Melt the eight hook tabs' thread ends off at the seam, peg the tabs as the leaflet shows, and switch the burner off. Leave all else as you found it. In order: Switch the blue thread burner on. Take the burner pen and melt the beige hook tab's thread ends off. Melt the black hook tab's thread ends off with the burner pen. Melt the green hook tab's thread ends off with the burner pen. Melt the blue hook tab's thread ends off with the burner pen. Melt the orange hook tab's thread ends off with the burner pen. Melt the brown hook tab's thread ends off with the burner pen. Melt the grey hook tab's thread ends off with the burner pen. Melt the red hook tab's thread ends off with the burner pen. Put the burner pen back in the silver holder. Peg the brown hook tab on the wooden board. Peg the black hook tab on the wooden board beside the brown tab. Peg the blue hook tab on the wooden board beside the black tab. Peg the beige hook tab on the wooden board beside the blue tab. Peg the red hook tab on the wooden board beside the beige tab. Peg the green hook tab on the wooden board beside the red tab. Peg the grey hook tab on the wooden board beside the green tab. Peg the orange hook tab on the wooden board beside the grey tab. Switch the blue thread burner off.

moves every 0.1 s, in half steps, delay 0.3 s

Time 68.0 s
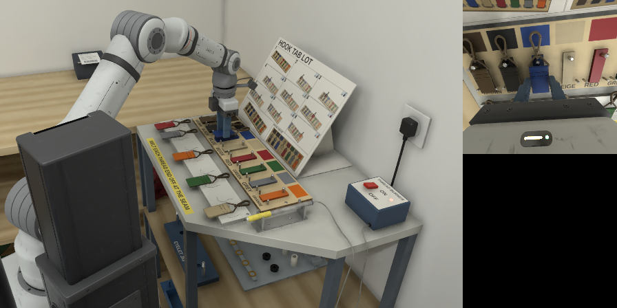C532 R499676559500600500539500408038e453578489

hold
R500498500500498500514
hold
hold
hold
hold
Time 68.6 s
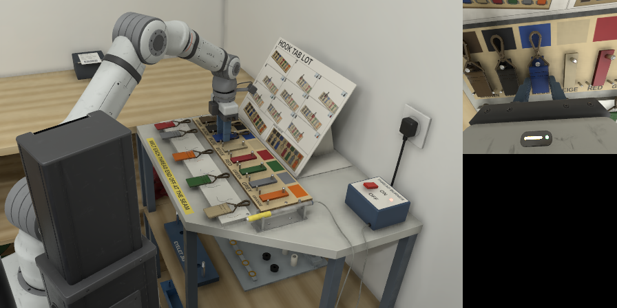C532 R499677559500600500540500408040e454579490

hold
R500478500
R500456496
R500450468
R499458435
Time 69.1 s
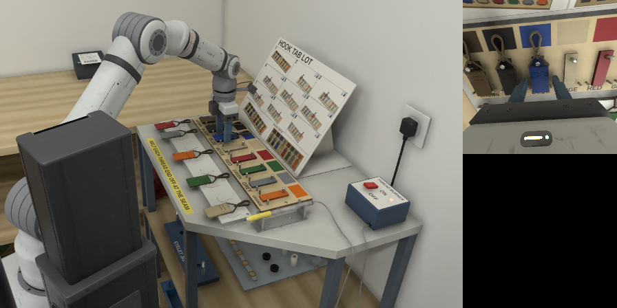C532 R500674559500600500540500408052e453578489

R498474412
R495492400
R496500396498498501500
R496500396
R497500398500498500500
